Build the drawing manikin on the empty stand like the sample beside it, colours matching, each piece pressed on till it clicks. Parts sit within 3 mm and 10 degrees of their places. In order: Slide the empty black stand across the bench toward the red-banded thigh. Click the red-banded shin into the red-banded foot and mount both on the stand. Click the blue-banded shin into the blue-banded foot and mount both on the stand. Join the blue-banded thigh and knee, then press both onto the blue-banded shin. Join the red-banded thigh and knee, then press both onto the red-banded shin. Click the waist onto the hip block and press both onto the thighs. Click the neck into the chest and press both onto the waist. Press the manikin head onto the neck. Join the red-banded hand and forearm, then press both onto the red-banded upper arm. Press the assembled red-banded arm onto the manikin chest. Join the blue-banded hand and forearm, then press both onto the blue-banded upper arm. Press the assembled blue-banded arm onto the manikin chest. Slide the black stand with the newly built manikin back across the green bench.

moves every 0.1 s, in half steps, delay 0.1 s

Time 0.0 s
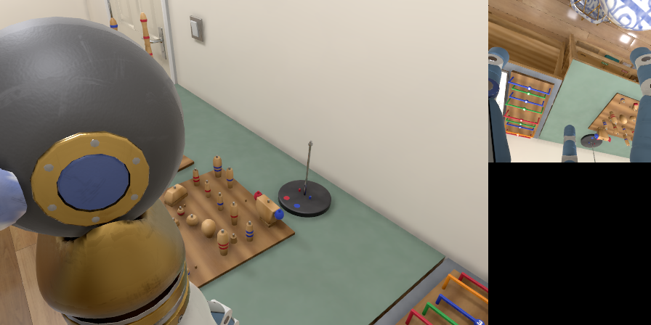C534 R485579276500600500453500588142t500418647i571541647m429541647e412517239

hold
R500494500
R500480500e500482500
R500464500e500464500
R500452500e500454500
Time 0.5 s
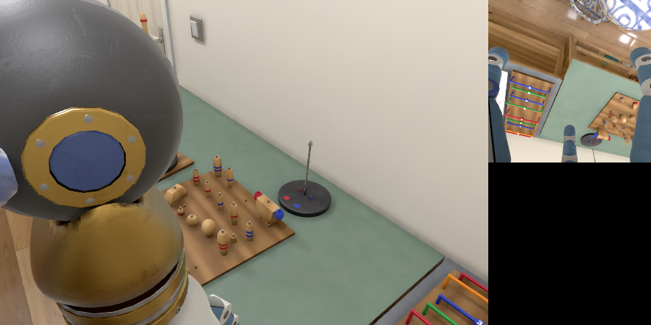C534 R485576276500600500453500588142t500418647i571541647m429541647e412516239

R500448500e500456500
R500450500e500456500
R500456500e500456500
R500462500e500456500
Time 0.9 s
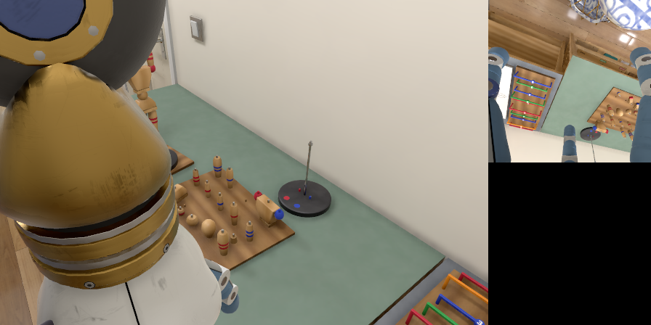C534 R485565276500600501453500588142t500418647i571541647m429541647e412507239

R500474500e500460500
hold
hold
hold
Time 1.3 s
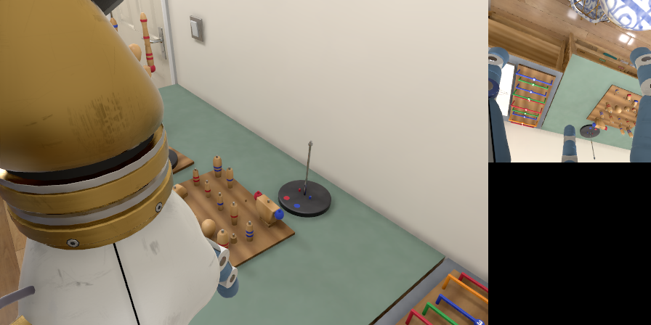C534 R485561276500600501453500588142t500418647i571541647m429541647e412499239

hold
hold
B502501501
B508504506
B518509513
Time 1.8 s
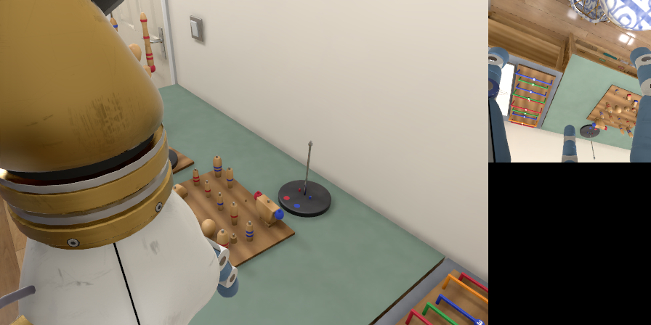C534 R485561276500600501453500588142t500418647i571541647m429541647e412499239

B529514521
B536518526
B540521529
B540521529
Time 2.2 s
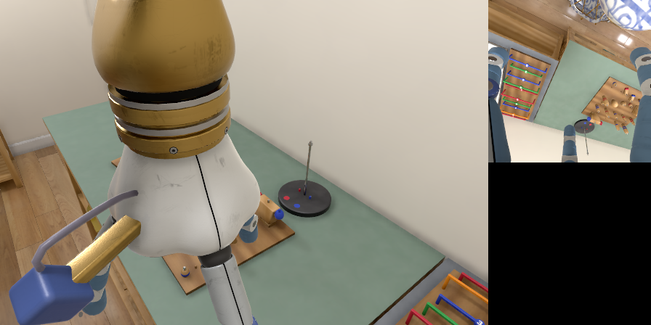C534 R490561291500600501448500586142t500418647i571541647m429541647e420499249

B536519526
B529514521
B519509514
hold
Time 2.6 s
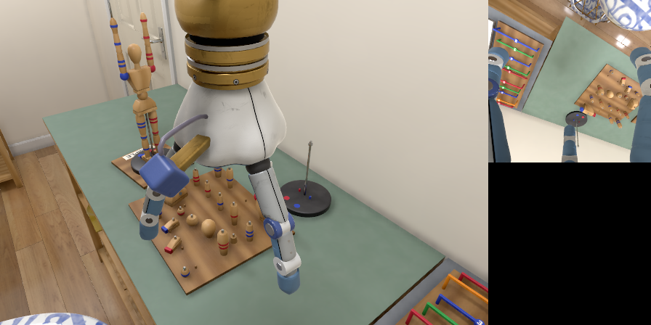C534 R497561313500600500441500581142t500418647i571541647m429541647e429499265

hold
hold
R508512515502504501500t500505500i495497500m505497500 B501500500
R519528538504508502500t500511500i491495500m509495500
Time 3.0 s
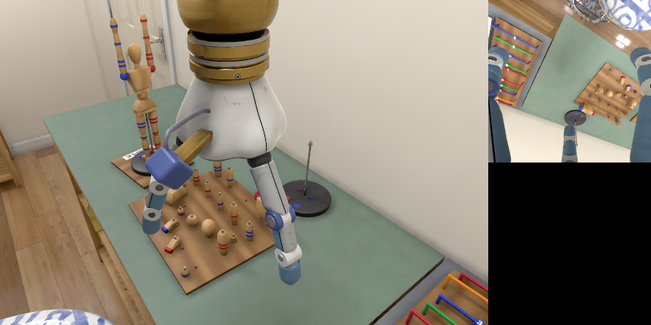C534 R497561314500600501441499581142t500418647i571541647m429541647e430499267

R526546560505516503500t500512500i490494500m510494500
R532556571508522502500t500510500i491495500m509495500
R535560578512526503500t500507500i491495500m509495500
R538562581514528503500t500505500i491495500m509495500
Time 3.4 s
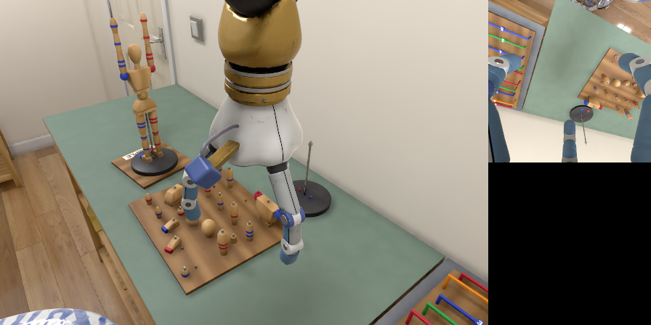C534 R503571327498600505452495587120t500432647i559534647m441534647e434498280

R539562579515530501500t500505500i491495500m509495500
R537562578515532501500t500506500i491495500m509495500
R537562578515532501500t500507500i491494500m509495500
R537562578516532499500t500508500i491494500m509495500
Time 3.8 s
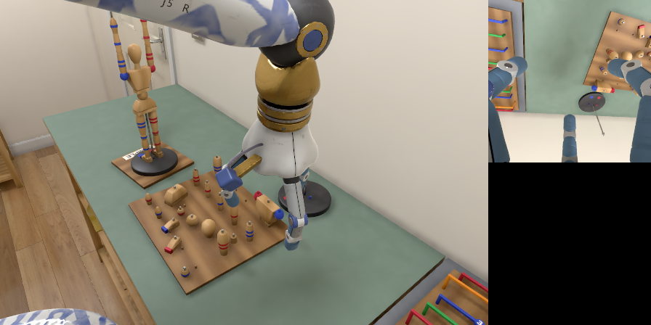C534 R510584344498599515472485595099t500439647i548528647m452528647e440499300

R535560575517534497500t500508500i490494500m510494500
R533558574517534497500t500508500i490494500m510494500
R533556574517534497500t500508500i489494500m510494500
R534558577518534495500t500508500i489494500m511494500e518530558
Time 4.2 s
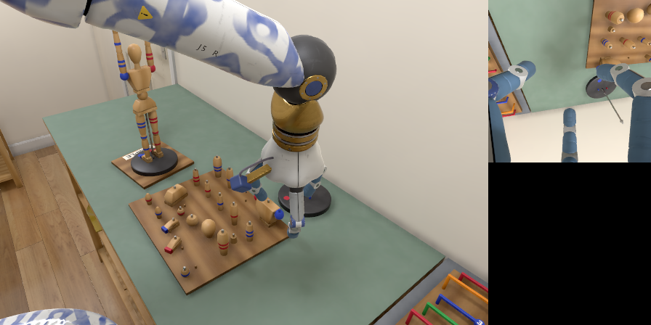C534 R518597360503597525495475597075t500449647i537521647m463521647e446504314

R534560577516534495500t500511500i495497500m509495500
R533560578516532495500t500512499i495497499m505497499
R535560579515532492500t500513499i496498499m503498499
R535562579515532492500t500503499i494497498m506497498
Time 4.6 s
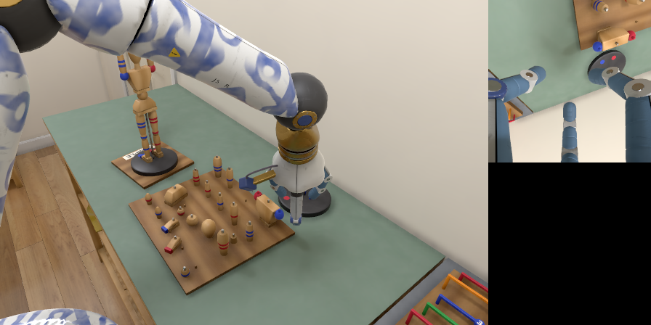C534 R524608374511594532514466593055t500460647i529517647m472516647e451511326

R533562583515532492500t500512496i480489492m519489492
R535562582513530491500t500503500i500500501m500500501
R535562582512528493500t500508499i493496498m506496498e514562563
R532560580511524492500t500499502i509505504m490505504
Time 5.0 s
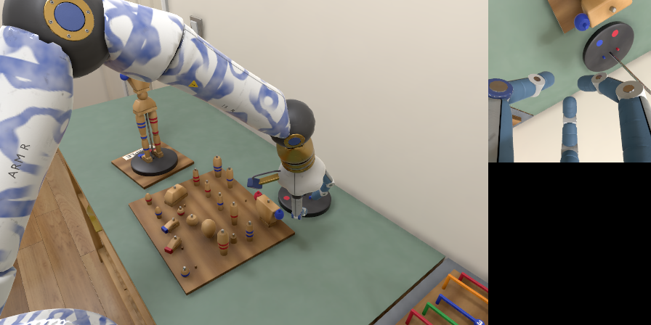C534 R533622393525590537534456583032t500471645i519511644m482511644e455522338

R526550566508518493500
R518534549507512495500i507504502
R510518525
R504506511m499501500
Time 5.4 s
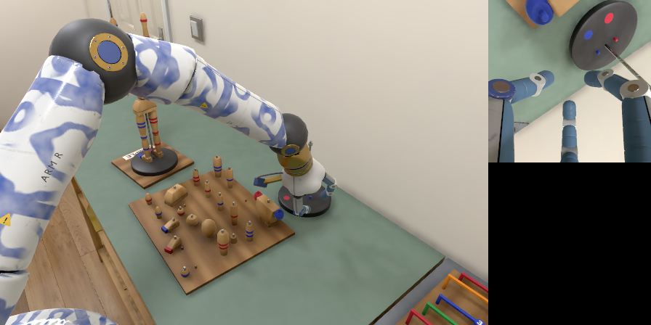C534 R538632405532587538542451577042t500471646i525515647m475514647e457534349

hold
R500498500
hold
hold
R500498500
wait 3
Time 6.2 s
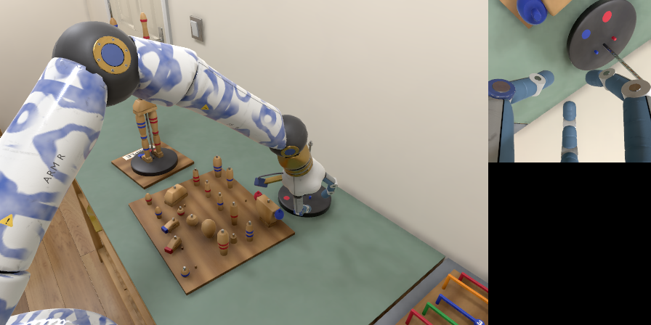C534 R538632406532587538542451576044t500471646i526515647m474515647e457534349

R497514523
R495530547
R495542564
R498542568
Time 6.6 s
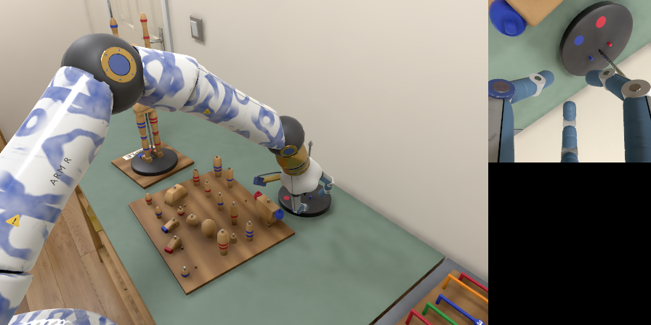C534 R538635410532587538542451576044t500471646i526515647m474515647e457538352

R501534570
R506526570
R517516557
R530508539
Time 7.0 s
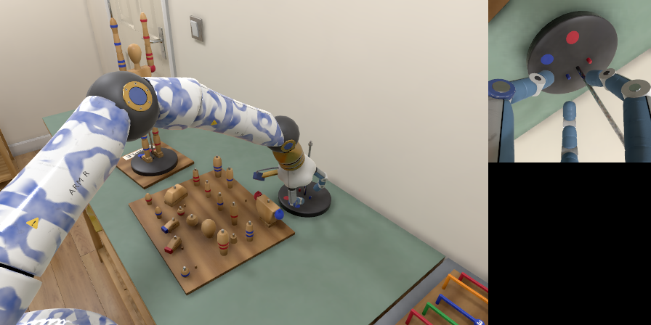C534 R538643426532587538542451577044t500471646i526515647m474515647e458552359

R535502515
R531500495
R525498481
R519498471e505490494
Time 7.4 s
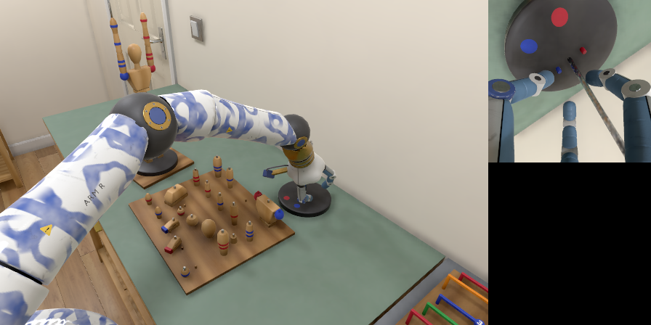C534 R545643429532587538542451576044t500471646i526515647m474515647e463560359

R519498462
R519498456
R526498443500502500500i495494499
R529498432i489490498
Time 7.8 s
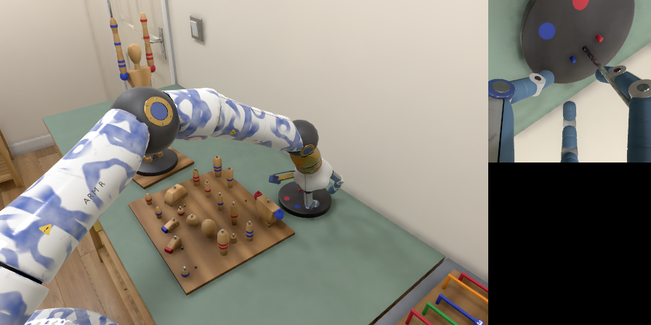C534 R548643423532587538542451576053t500471646i537524648m474515647e465558358

R532498426500504500500i484488497
R533498427500508500500i482487496
R530498430500516500500i481487496
R525500430501524503500i481488495
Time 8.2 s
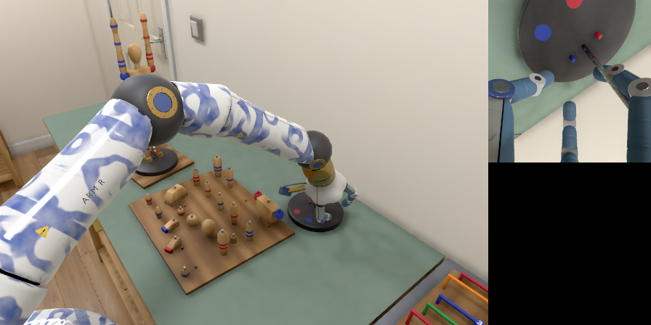C534 R553643409535586537545450574050t500470646i534519647m474515647e468552354

R520500432500530500500i479488495
R512500439500534500500i480489495
R502498445500534500500i480490495e471496515
R501498449500534500500i481490495
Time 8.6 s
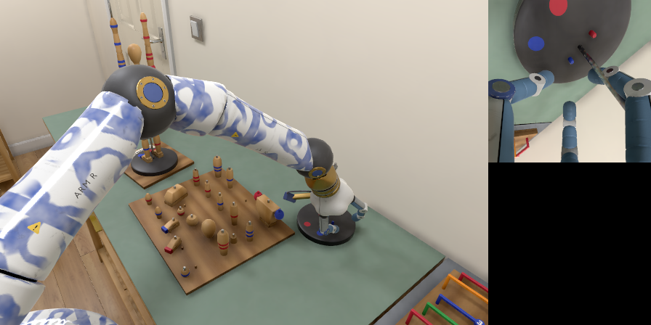C534 R556643400541586530558450565046t500470646i530516647m474515647e466548353

R496500454500534500500
R493500456502536501500i484491495
R490498457502536501500
R487498458500534500500
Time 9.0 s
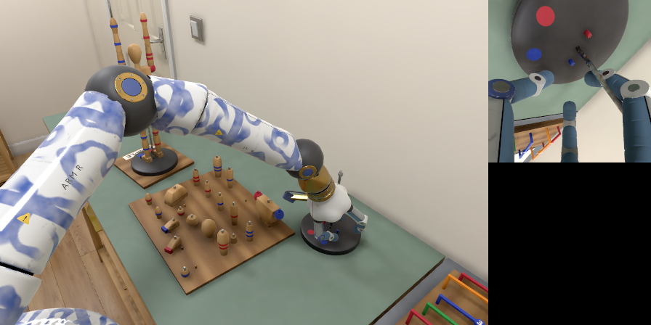C534 R555643391547587518574451546043t500470646i525514646m474515647e458550358

R484498461500534500500i487492496
R481498462500534500500i489493496
R479498461501534498500i490493497
R476498464501534498500
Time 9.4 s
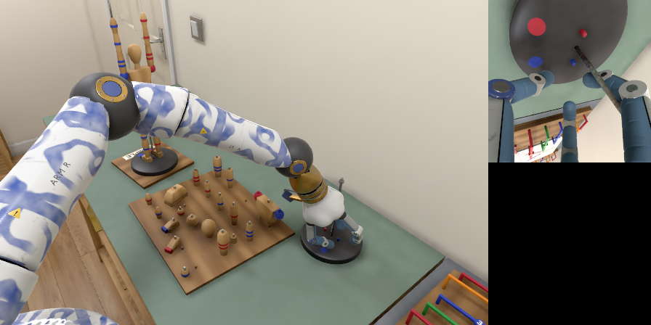C534 R552643385549587507582451529041t500470646i522513646m474515647e451554362

R472498466503534499500i491494497
R468498466503534499500i492494497
R462498464500534500500i492494497e453524515
R456498463500534500500i492495498
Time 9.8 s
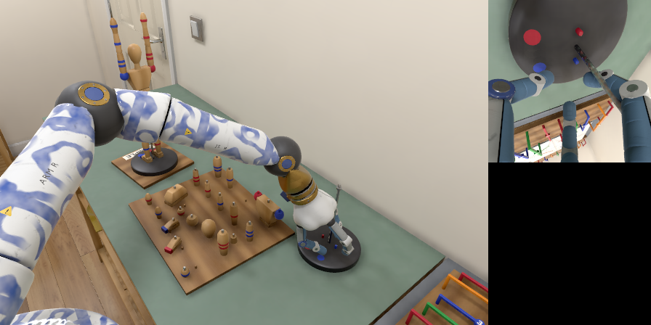C534 R546643378549587493587451505042t500470646i524513646m474515647e443558365

R451498458501530498500i492495498
R447498454501524498500
R450500456500514500500
R456502458500508500500
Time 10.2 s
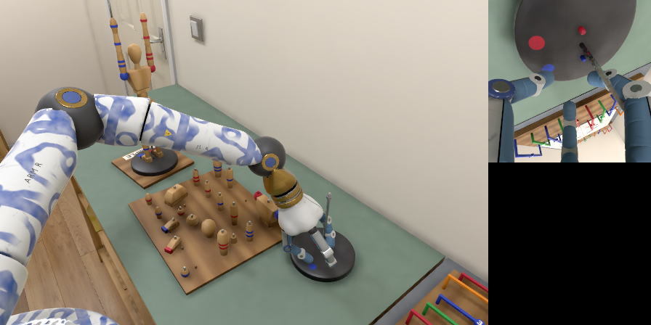C534 R539643372548587484586451490045t500470646i526517647m474515647e434561367

R466502465i490491497
R476498477
R491498496
R503498513i492494498
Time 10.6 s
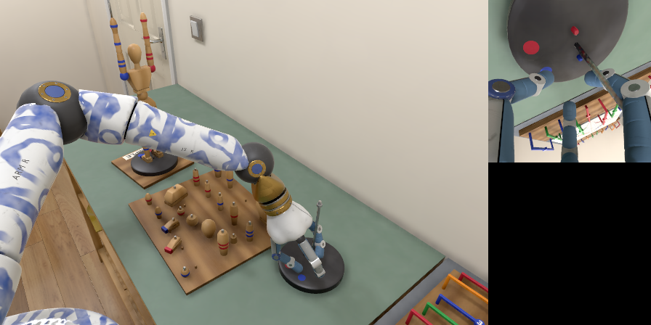C534 R532643366547587482586451487043t500470646i525514646m474515647e429558366

R506498514
Ri498498500
Ri504503501
R500500500i507505502
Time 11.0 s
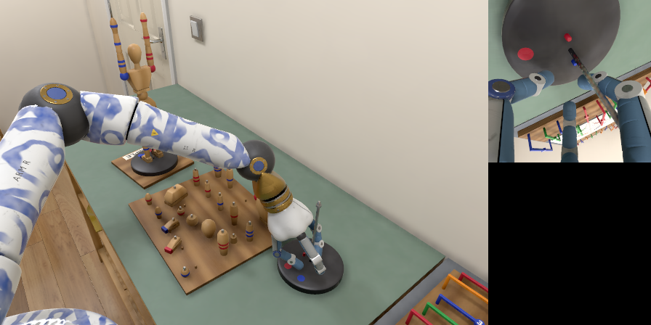C534 R533643368547587482586451487037t500470646i518509645m474515647e429559366

Ri507505502
hold
R500500500
hold
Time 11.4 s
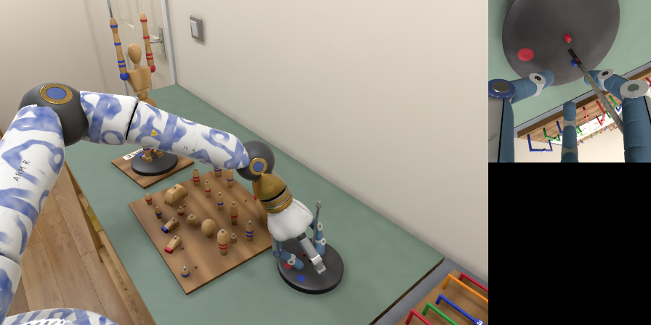C534 R533643368547587483586451487043t500471646i525514647m474515647e429559366

hold
R499500515
R498498530
R489496537e487518505
R480494532e479514503
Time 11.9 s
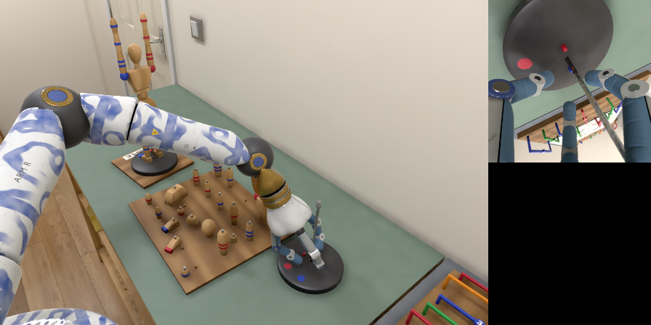C534 R533643372547587483586451487043t500471646i525515647m474515647e429560367

R463488520e467500499
R454482504e454486493
R445476489e445476489
R444472486
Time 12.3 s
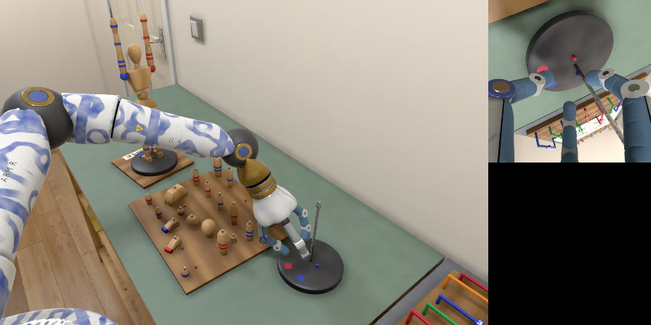C534 R525640375547587483586451487043t500471646i525515647m474515647e422561367

R451474505500502500500
R458480531502502501500
R454478558503504499500
R443472575505504498500
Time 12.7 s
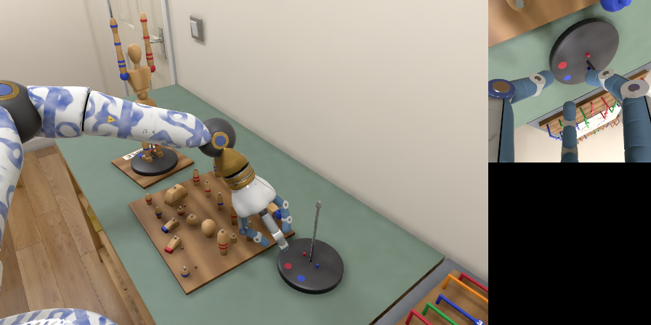C534 R515635378547587484586451485043t500471646i525515647m474515647e412557364

R434470584505506498500e457516492
R434470584507506499500e463516493
R436470585507504499500e470520497
R438472581505504498500e479514497
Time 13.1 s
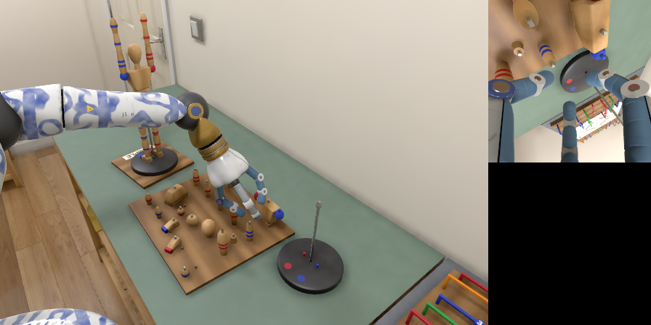C534 R501629395548587485584450480043t500471646i525515647m474515647e404560363

R447478567505504498500e489510499
R463484549
R481490524
R494496508
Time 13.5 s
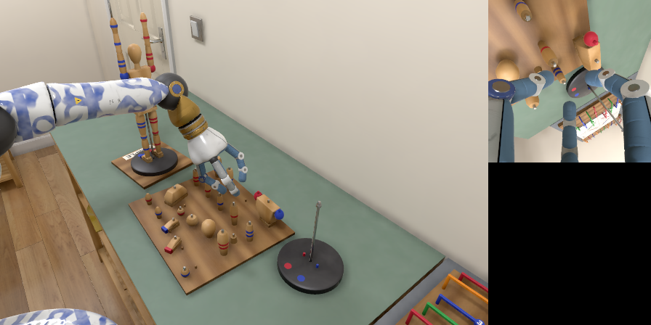C534 R492625408548587487583450477043t500471646i525515647m474515647e401563362

hold
hold
hold
R503500499e512466495
R503502499e525436490
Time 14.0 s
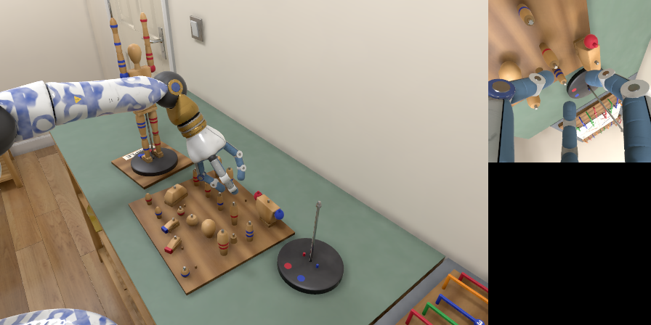C534 R491625408548587487583450477043t500471646i525515647m474515647e401562362

Re535422484
Re542428483
Re546436483
Re548442484
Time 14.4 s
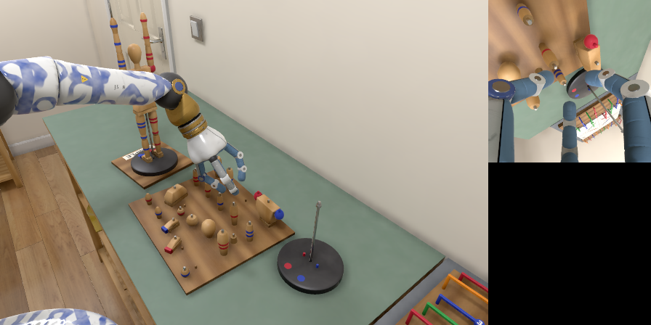C534 R491625408548587487584450477043t500471646i525515647m474515647e408548360

R501500498e553448484
Re555454483
Re547466485
R500498500
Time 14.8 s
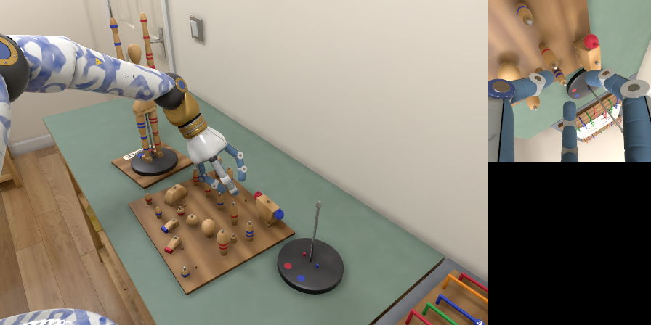C534 R491625408548587487583450477043t500471646i525515647m474515647e418537356

hold
hold
hold
R499524497t500501500i498499500m501499500
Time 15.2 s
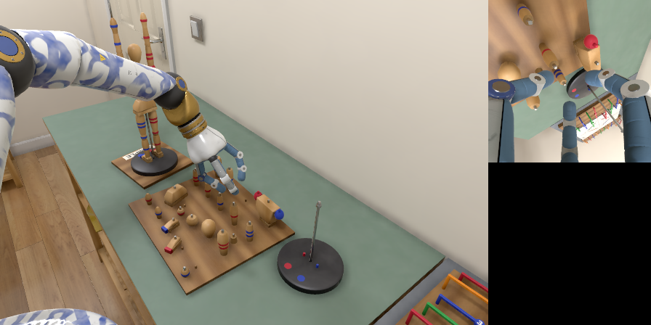C534 R491625408548587487584450477043t500471646i525515647m474515647e421535355

R495546496t500504500i496497500m504498500
R497556496
R499552497t500504500i497498500m504498500
R501546498t500507498i490494496m510494496
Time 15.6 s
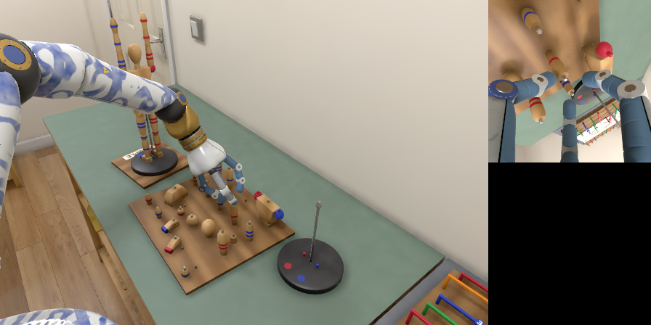C534 R491634408548587487583450477036t500474646i522512647m477513647e421539357

R500540500t500501500i499500500m502499500
R500530500t500505498i492496497m507496497
R500520500t500498501i504503502m497502502
hold
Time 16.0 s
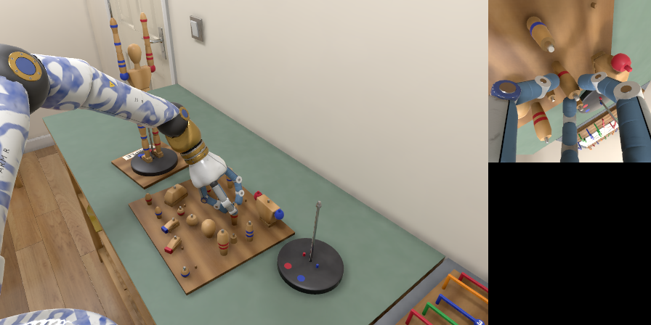C534 R491641408548587487583450477024t500479645i516509645m483510645e421543360

R500502500
Rm498501501
hold
Rt500502500i497498500m502499500
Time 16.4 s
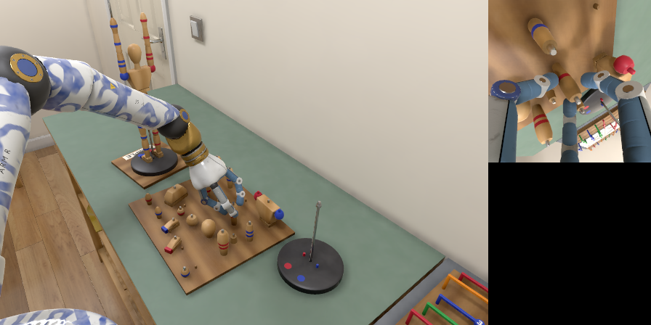C534 R491642408548587487584450477031t500476646i521512647m480512647e421544360

Rt500504501i495497500m505497500
hold
Rt500505500i495497500m505497500
Rt500503499i496498499m503498499
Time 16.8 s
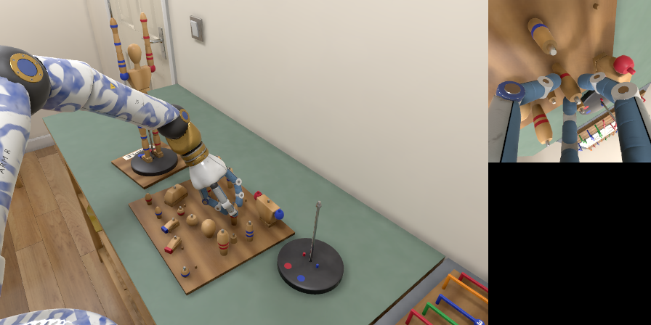C534 R491642408548587487584450477023t500480647i517510647m484509647e421544360

Rt500511495i487492493m513493493
Rt500517492i479488487m521488487
Rt500517491i479488486m521488486
R500498500t500517491i478488485m522488486
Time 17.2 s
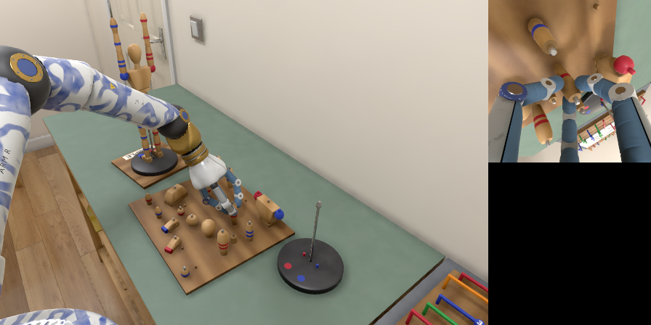C534 R491642408548587487584450477016t500483646i514508646m486508646e421544360

R498486499i479488486
R495474497
R479470497501500503500i478488486
R460474496500500504500
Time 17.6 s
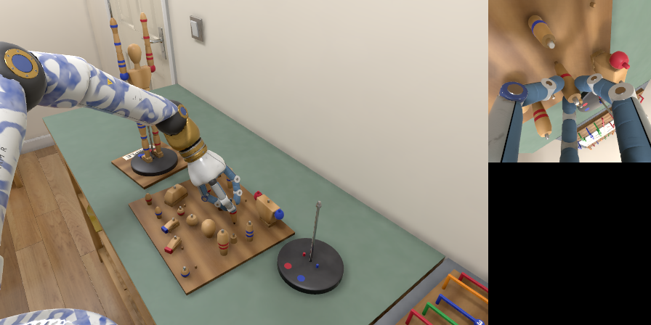C534 R490639407548587487584450477015t500484646i513508646m487507645e421542359

R436470495501500507500
R421466493502500510500
R421472479503502513500
R428484465503502513500
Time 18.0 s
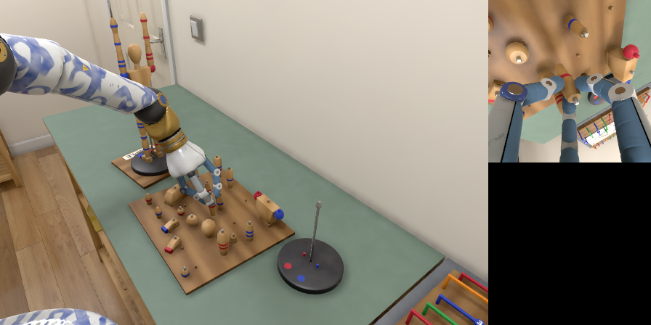C534 R476632406543590489586456476015t500484646i513508646m487507645e416535354

R432496449503500513500
R432502438503500513500
R443504443
R458502459500502504500
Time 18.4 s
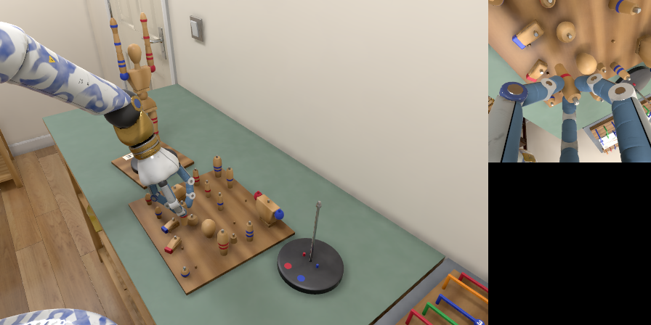C534 R463632397536593491590463475015t500484646i513508646m487507645e411525345

R477502478
hold
R500500500499500502500
hold
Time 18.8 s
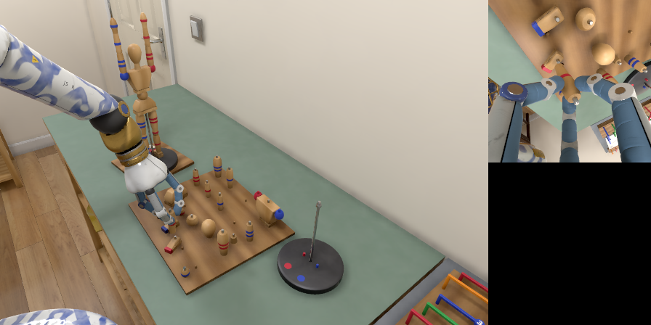C534 R457632391534594491590465475015t500484646i513508646m487507645e408522340

hold
R502502501499500497500
R502506501498500495500i479488486m522490486
R500508500496500494500
